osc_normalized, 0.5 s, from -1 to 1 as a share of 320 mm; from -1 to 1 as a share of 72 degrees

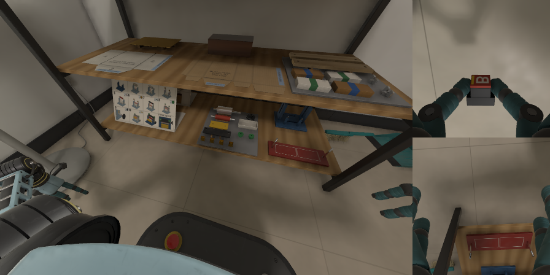R 324 -376 408, 0 0 -100, 0 100 0, 112, tips 19 -66 131, 19 66 131, -19 66 131, -19 -66 131. L 155 692 86, 0 0 -100, 10 -99 0, 112, tips 19 92 115, 19 -92 115, -19 -17 134, -19 16 134. Base. Head 17 48. Camera 126 23 718, 64 20 -74, 30 -95 0

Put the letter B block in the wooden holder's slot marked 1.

[0.000, 0.000, 0.000, 0.000, 0.000, 0.000, -1.00, 0.000, 0.000, 0.000, 0.000, 0.000, 0.000, 0.000, 0.000, 0.000, 0.000, 0.000, 0.000, 0.000, 0.000, 0.000, 0.000, 0.000, 0.000, -1.00, 0.000, 0.000, 0.000, 0.000, 0.000, 0.000, 0.000, 0.000, 0.000, 0.000, 0.000, 0.000, -0.052, -0.244, 0.040, 0.000, 0.000]
